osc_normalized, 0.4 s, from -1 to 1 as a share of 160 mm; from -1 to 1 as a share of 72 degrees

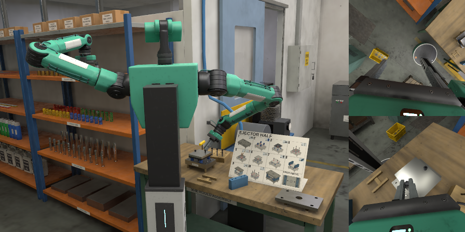R 429 -193 145, -24 61 -75, 92 38 1, 11. L 301 504 643, 0 0 -100, 0 -100 0, 110. Base. Camera -1424 -196 773, 97 11 -22, 10 -99 -4

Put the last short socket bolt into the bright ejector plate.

[-0.002, -0.002, -0.055, 0.002, -0.003, 0.000, 1.00, 0.000, 0.000, 0.000, 0.000, 0.000, 0.000, -1.00, 0.000, 0.000, 0.000]
